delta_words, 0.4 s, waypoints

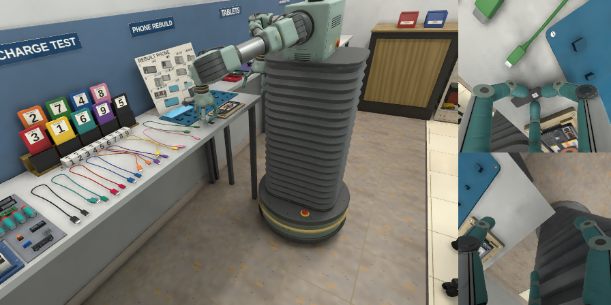R 120 445 1324, -13 99 4, 96 14 -26, 140, tips 0 -78 146, 68 39 146, -67 39 146. L -147 508 1075, 0 100 0, -83 0 56, 23, tips 0 20 132, 17 -9 132, -17 -9 132. Base. Camera 1310, -4 54 84, 100 8 0

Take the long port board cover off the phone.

R up 1 close 1t500500500i500500500m500500500 L up 25 close 15t500498499i495502497m505502497
